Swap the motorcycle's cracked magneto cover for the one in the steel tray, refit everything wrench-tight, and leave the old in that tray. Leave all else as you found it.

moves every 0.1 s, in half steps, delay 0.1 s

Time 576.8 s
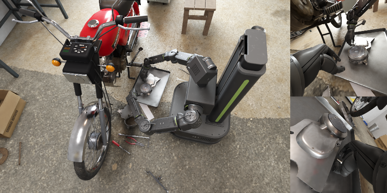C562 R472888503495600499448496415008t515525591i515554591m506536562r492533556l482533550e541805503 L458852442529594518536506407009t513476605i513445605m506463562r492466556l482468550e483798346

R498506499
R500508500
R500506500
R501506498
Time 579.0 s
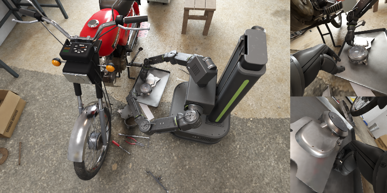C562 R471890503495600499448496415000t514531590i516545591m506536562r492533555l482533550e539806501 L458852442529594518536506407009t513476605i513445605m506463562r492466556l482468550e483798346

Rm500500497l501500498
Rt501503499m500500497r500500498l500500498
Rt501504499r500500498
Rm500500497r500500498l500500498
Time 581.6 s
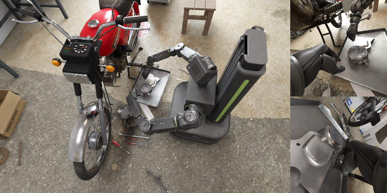C562 R476877499477597498458488410000t515531590i516544591m506538554r492535549l482535544e556799514 L458852442529594518536506407009t513476605i513445605m506463562r492466556l482468550e483798346

R527472451500476540500
R522474450500478540500
R516476448498478541500
R514480448500478543500
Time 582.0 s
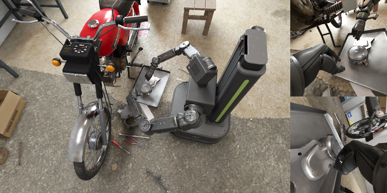C562 R480872492458591494472481406000t515531590i516544591m506538554r492535549l482535544e567799517 L458852442529594518536506407009t513476605i513445605m506463562r492466556l482468550e483798346

R511482445501478541500
R511482445501478541500
R509482444500478540500
R509482444500476540500
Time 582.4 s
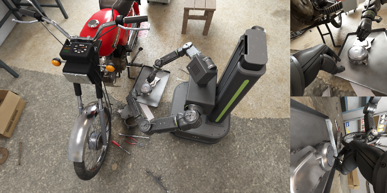C562 R482868482437576487492477403000t515531590i516544591m506538554r492535549l482535544e573802516 L458852442529594518536506407009t513476605i513445605m506463562r492466556l482468550e483798346

R508484443501476541500
R506484444501478541500
R506484444501478541500 L503498500
R506482444501478541500 L513492498500496503500
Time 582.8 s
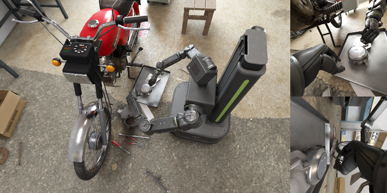C562 R483865472423560478511477403000t515531590i516544591m506538554r492535549l482535544e576807514 L458852442529594518536506407009t513476605i513445605m506463562r492466556l482468550e483798346

R508482446501478541500 L525486498499492504500
R508484446500478540500 L540478497499488504500
R506484444500478540500 L551472497498484506500
R505484446501478541500 L559468496498482506500
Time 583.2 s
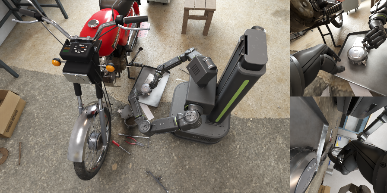C562 R484862462415540467528482406000t515531590i516544591m506538554r492535549l482535544e578812510 L462850442526595518539507408009t513476605i513445605m506463562r492466556l482468550e482796343

R505484446501476541500 L562466496499482507500
R505484446501476541500 L562472499498482506500
R504484447500478540500 L560478502498484506500
R504486453499482534500 L557488508499488504500e504512501
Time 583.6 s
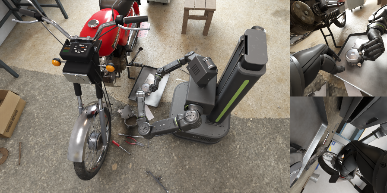C562 R485858453413519456544491410000t515531590i516544591m506538554r492535549l482535544e577817506 L471845441520596519548507413009t513476605i513445605m506463562r492466556l482468550e482795338

R502488464500486527500 L553498512500492503500
R501492477 L551510515
R501496490 L545516518
L538516517
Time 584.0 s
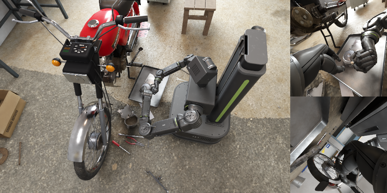C562 R485856446415505448552499415000t515531590i516544591m506538554r492535549l482535544e576821502 L479844443517597520553508415009t513476605i513445605m506463562r492466556l482468550e483797339

L529514512
L517508507
hold
hold
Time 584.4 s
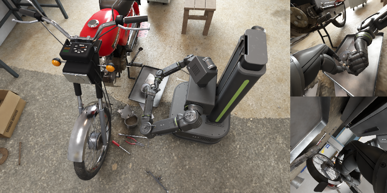C562 R485856445415504447553500415000t515531590i516544591m506538554r492535549l482535544e576821502 L486847445517597520553508416009t513476605i513445605m506463562r492466556l482468550e484801342

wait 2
L502504501501500498500t500497499
L502508504501500496500t501493498i501505499m500500499r500500499l500499499
L502512504t500498500i500501500m499500500r499500500l500499500
L502514504501500496500t500498500i500501500r500500499
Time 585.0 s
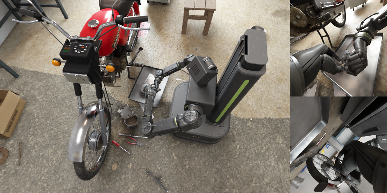C562 R485856445415504447553500415000t515531590i516544591m506538554r492535549l482535544e576821502 L486848446518596520553507416006t513473604i513446605m506463562r492466555l482467550e485801342

L502514501t500495499i501504499m500500498r500500498l500500499
L502512501t500501500i500500501m500500501r501500500l500500501
L500508500t500498500i500502500m501500500l500501500
Lt499504501i499498501m500500501r500500501l500500501
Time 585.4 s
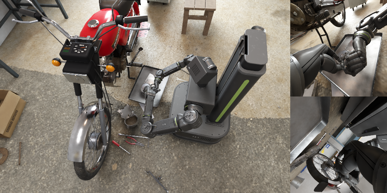C562 R485856445415504447553500415000t515531590i516544591m506538554r492535549l482535544e576821502 L487850446520596520553507416001t513470604i514449604m505463561r492466554l482467549e485803343

hold
hold
Lt500501500
hold
hold
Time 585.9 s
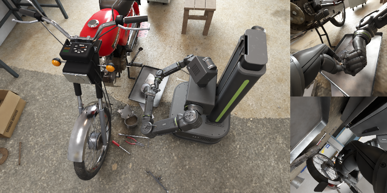C562 R485856445415504447553500415000t515531590i516544591m506538554r492535549l482535544e576821502 L486851446520596520553507416005t512473604i513448606m505463562r492466555l482467550e486803343

Lt500495500i501506500
hold
Lt500495500i501506500
Lt500499500i500505500
L500498500t501495498i501506498l501500499
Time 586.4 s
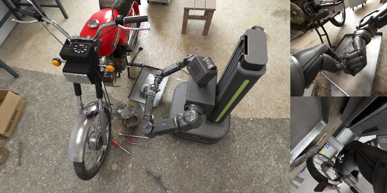C562 R485856445415504447553500415000t515531590i516544591m506538554r492535549l482535544e576821502 L486851446520596520553507416000t512470605i514452606m505463562r492466555l482467550e486803343

Lt501493498i501508497m500500497r500500498l501500498
Lt501490497i501508497
Li501508497r500500497l500500498
Lm500500497l500500498
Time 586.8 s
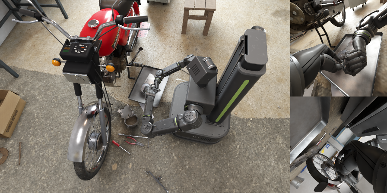C562 R485856445415504447553500415000t515531590i516544591m506538554r492535549l482535544e576821502 L486851446520596520553507416000t513470605i513454606m505463559r492466553l482467548e486803343

Li501509497r500500498
Lm500500497r500500498l500500498
Lt500497499i501503499
Lt500498499i500502499
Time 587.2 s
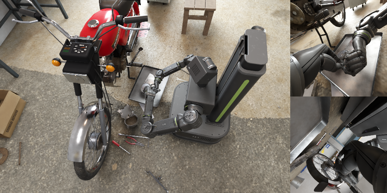C562 R485856445415504447553500415000t515531590i516544591m506538554r492535549l482535544e575821502 L486851446520596520553507416000t513466604i514457605m505463557r492467551l482467546e486803343

Lt500502500i500497500m500500502r500500501l500500501
Lt500507501i499491501r500500502l501501502
Lt500508501i499490501r500499504l500500504
Li498490501m500500502
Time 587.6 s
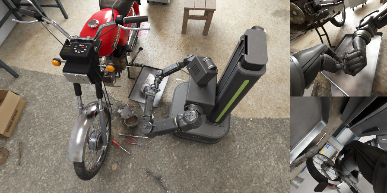C562 R485856445415504447553500415000t515531590i516544591m506538554r492535549l482535544e575821502 L486851446520596520553507416000t513470604i514452605m505463558r492467552l482467547e486803343

Li499496500m500500502r500499503
Lr500500502
Lm500500502
L501496498m500500502
L501492498
